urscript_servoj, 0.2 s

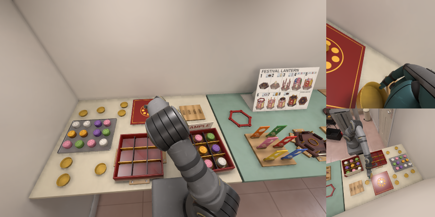R joints -49 39 -37 101 -19 22 69, 555 101 104, 2 0 -100, 88 -48 1, 35, tips 12 7 105, 13 71 106, 5 38 54. Torso joints 581. Base. Head -5 48. Camera 19 153 733, 67 -5 -74, -8 -100 0
servoj([-0.8607, 0.6814, -0.6420, 1.7664, -0.3243, 0.3859, 1.2044])
rq_move(145)
set_thumb([0.012, 0.007, 0.105])
set_index([0.013, 0.071, 0.106])
set_middle([0.005, 0.038, 0.054])
set_torso([0.581])
set_base([0.000, 0.000, 0.0000])
set_head([-0.0805, 0.8301])

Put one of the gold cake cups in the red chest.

servoj([-1.1422, 0.6356, -0.7705, 1.9098, -0.3676, 0.4884, 1.4620])
rq_move(192)
set_thumb([0.013, 0.016, 0.104])
set_index([0.014, 0.062, 0.105])
set_middle([0.005, 0.038, 0.053])
set_base([0.000, 0.000, -0.0001])
set_head([-0.0826, 0.8300])
